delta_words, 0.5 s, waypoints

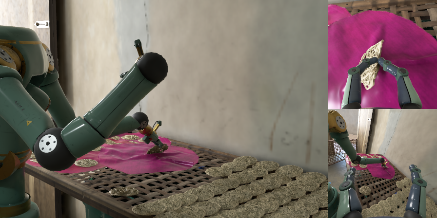R -55 71 1009, -18 7 98, 91 -36 19, 83, tips 0 -50 96, 0 49 97. L -6 417 1566, 46 70 55, 67 13 -73, 0, tips 0 -2 94, 0 -12 96. Camera 1240, 0 17 99, 100 -2 0

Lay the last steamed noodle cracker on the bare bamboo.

R right 0 L right 1 up 35 near 2t500482486i500530480
